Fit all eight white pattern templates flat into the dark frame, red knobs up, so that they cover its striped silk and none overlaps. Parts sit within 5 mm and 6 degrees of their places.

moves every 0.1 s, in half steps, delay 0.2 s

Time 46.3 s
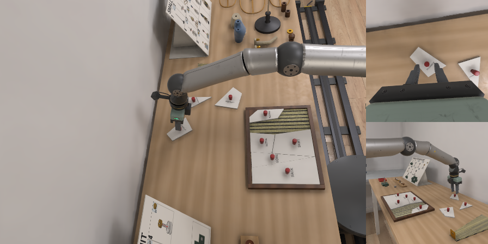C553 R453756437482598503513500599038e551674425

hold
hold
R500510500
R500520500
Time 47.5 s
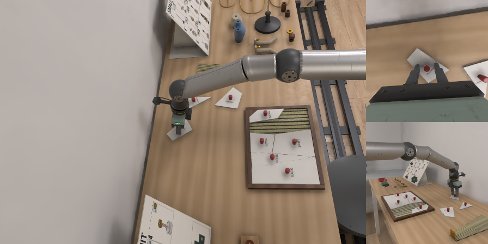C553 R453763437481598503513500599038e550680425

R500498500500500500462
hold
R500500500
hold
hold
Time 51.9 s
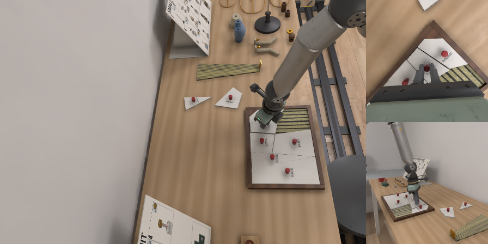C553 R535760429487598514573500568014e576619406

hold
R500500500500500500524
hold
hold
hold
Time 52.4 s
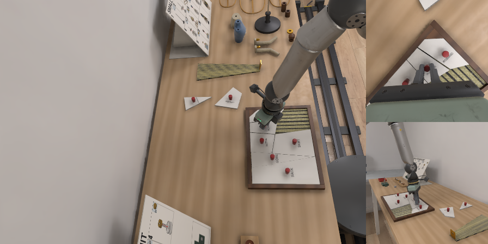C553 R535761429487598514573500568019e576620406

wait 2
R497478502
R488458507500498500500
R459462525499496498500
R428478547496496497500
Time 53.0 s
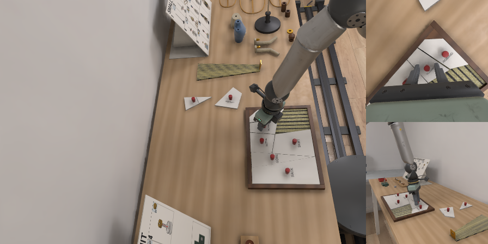C553 R535759429487598514573500568038e577619406

R413490558496496497500
R410496560496494497500e468538557
R405500560496494497500e463546557
R404500563498494497500e462552551
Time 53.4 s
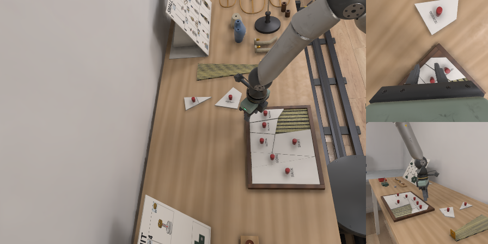C553 R521753438488599512571500570038e576620414

R407500559499494498500
R407500559497494499500
R405500560496494497500
R408502561496496497500
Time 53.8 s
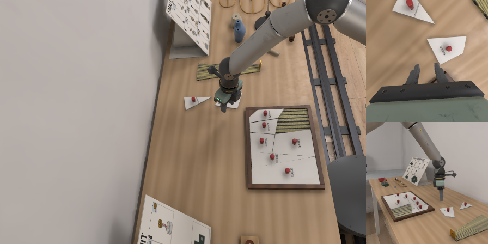C553 R500753451490599510568499574038e567631425

R409502558497496499500
R414502555498494501500
R430508544500496500500
R450514530500498500500
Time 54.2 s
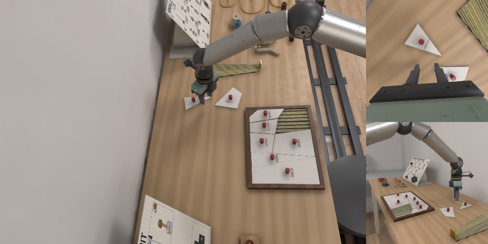C553 R479753465493600506565500576038e559651435

R472514516
R490512506
R497506502
hold
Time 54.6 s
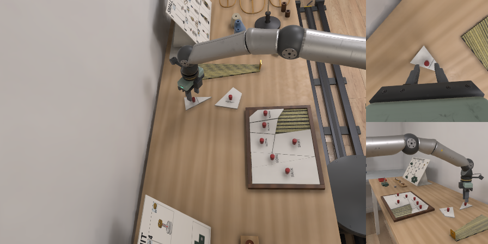C553 R468756472494600506563500578038e554673440

hold
hold
hold
R500510500
R500520500
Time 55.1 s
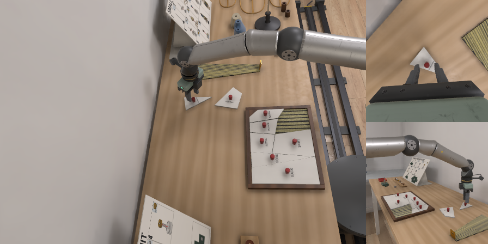C553 R468757472493600506563500578038e554673440

R500526500
R500522500
R500518500
R500510500
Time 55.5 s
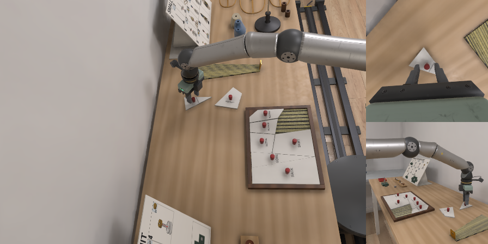C553 R468760472493600506563500578038e554676440

R500502500500498500500
hold
hold
R500500500500500500462
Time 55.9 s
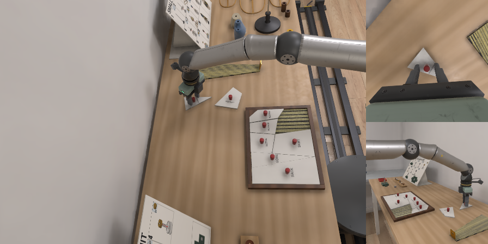C553 R468763472493600506563500578038e554677440

hold
hold
hold
R500496500
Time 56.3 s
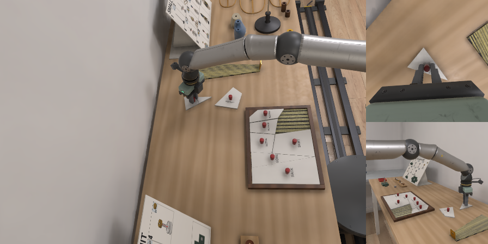C553 R468763472493600506562500578014e554677440

R502476499
R509456495500502500500
R530452483500504500500
R553458472499508498500
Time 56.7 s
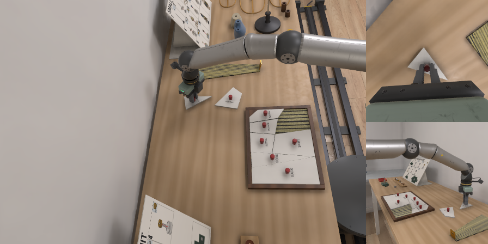C553 R468760472493600506562500578014e554675440

R571466463499510498500
R586480454500512500500
R600492449500514500500
R604498449499514498500
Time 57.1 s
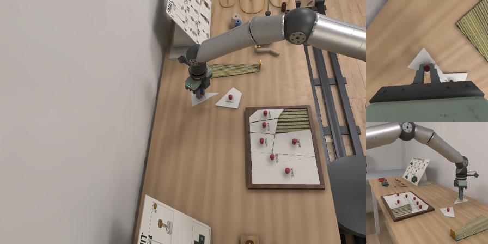C553 R481751465493600506567500574014e561645434

R605502446498512497500
R603502447501512497500
R603500447501514497500
R602500445499514498500
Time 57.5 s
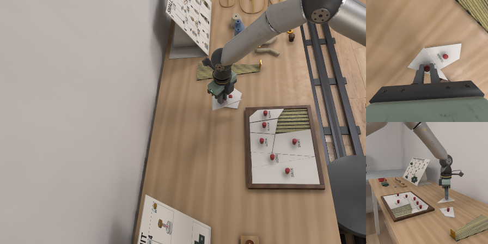C553 R501750455493600506574501568014e568631428

R601502448499514498500
R603502447499514498500
R603500447499514498500
R601500448499514498500
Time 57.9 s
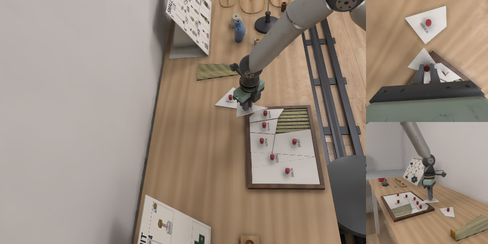C553 R524750443494600507581500559014e577619420

R598504450500512500500
R588512453500512500500
R569520464499510498500
R539530480
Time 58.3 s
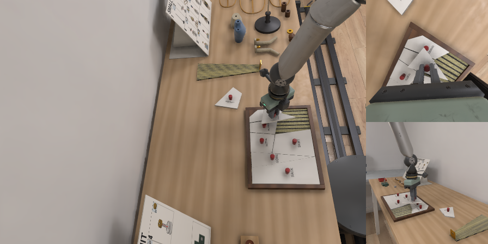C553 R547751431495600508586501550014e586610413

R515530494
R503522498
R499512498
R498506501
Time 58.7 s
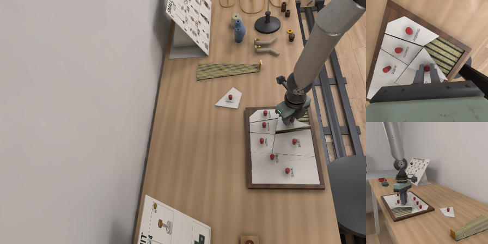C553 R557756426496600507589500546014e585611411

R500504500
R500504500
hold
hold
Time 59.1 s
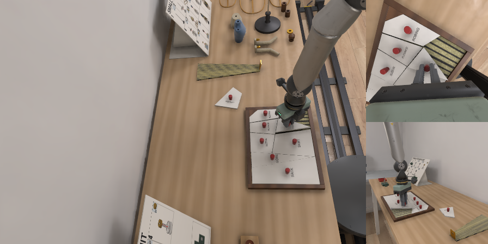C553 R557758426496600507589500547014e583613411

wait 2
R499502498
R499506498
R500510500
R499508498
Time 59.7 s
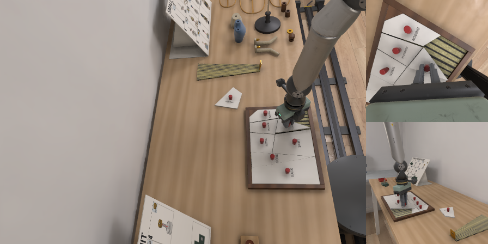C553 R557759426496600507589500547014e582614411

R496506497
hold
R500502500
hold
